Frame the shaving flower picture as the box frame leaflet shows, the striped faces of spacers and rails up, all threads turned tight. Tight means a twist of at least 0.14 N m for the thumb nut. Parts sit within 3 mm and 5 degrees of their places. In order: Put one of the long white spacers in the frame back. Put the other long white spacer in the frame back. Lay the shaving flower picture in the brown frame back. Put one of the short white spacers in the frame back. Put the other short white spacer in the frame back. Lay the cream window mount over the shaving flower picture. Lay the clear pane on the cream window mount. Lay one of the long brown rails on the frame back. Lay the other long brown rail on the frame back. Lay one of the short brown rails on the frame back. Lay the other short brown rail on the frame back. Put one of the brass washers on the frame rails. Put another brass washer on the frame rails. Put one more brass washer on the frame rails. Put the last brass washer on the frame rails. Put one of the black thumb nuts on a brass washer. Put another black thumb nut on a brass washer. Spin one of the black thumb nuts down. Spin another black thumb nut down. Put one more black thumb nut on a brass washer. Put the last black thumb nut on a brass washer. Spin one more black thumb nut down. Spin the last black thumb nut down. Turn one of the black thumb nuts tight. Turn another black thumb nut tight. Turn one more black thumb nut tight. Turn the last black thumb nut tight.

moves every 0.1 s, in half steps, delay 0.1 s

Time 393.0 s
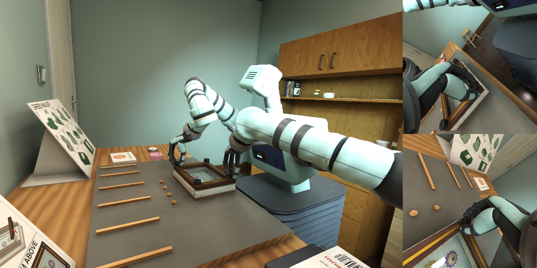C511 R481562415500600500421500561017t513524605i520554605m506555606e494494471 L526562394500600500534500406017t513475605i521446606m506445606e583532321

R500498502500524500500t501511497i499493499m499493498 L500498502498524500500t501488496i498511497m499509497
R500498502500568500500t501511496i499493498 L502498502498566500500
R500498502500596500500t501512496i499493498m499493498 L502498500500596500500i498509497m500506497
R500498502500604500500t502512496 L500498500500606500500
R500498502500606500500 L500498502500606500500
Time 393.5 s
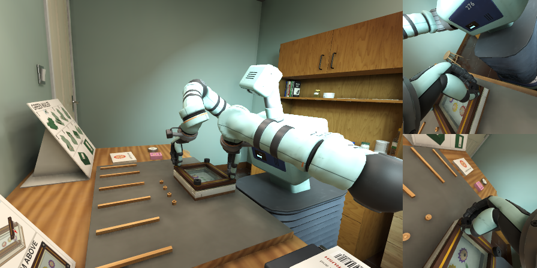C511 R481562415500600500474500597015t511525604i520552605m505553605e495499463 L526563393500600500471500404014t513474604i521448606m505447605e569534325

R503496504500606500500e485544482 L501498504500606500500
R503498504500604500500 L500496502498606500500
R500498502498604500500 L502496502498606500500
R502498502498604500500 L503498504498606500500
R503498504500606498500 L503498504500606500500
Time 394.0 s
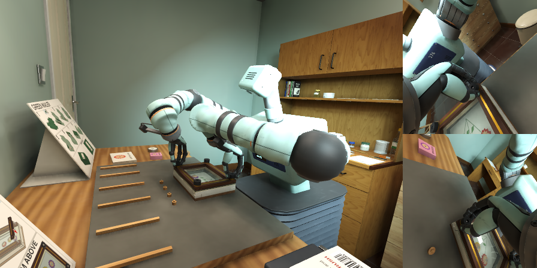C511 R481562415499600500560501580015t512526604i520552605m505553605e490508463 L526563393500600500406500465014t513475604i520448606m505448605e554527335

R501498506500606498500e444574563 L503496504500606500500
R503498504500606500500 L503496504498606502500m500505499
R503498504500606500500 L502498502498606502500
R503498504500606500500 L502498502500606500500
R502498502500606500500 L502496502500606500500
